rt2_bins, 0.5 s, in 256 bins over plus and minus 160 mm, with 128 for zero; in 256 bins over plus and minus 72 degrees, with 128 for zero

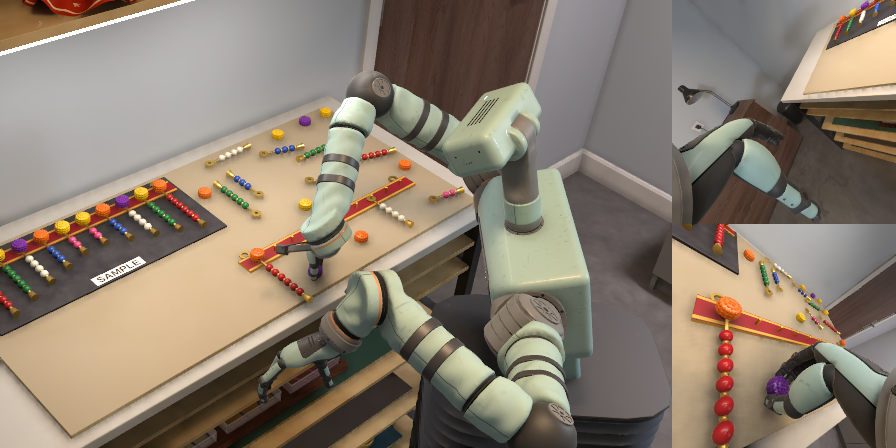R 458 -82 23, -1 0 -100, 0 -100 0, 22, tips 13 22 104, 18 57 105, 3 57 105. L 476 374 181, 0 0 -100, -96 -29 0, 81, tips 13 10 103, 18 -89 104, 3 -90 105. Base. Camera 485 1325 1227, -3 -79 -61, -100 -3 9

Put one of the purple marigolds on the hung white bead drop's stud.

0 122 113 155 128 128 119 231 128 128 128 128 128 128 128 128 128 128 128 128 128 128 128 0 128 128 128 128 128 128 128 128 128 128 128 128
